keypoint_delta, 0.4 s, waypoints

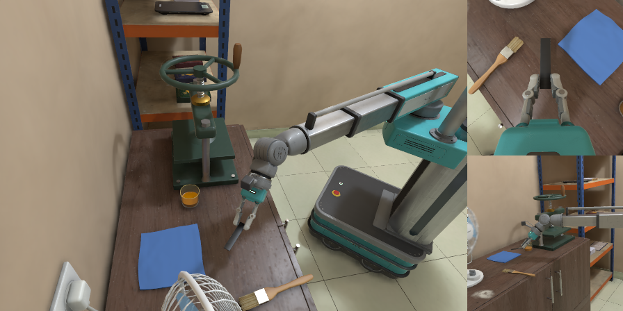R 56 560 398, -33 68 -65, -89 -1 45, 16. Camera 1407, 4 65 76, 100 -6 0

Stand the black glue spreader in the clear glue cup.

R497499527449503528478488507
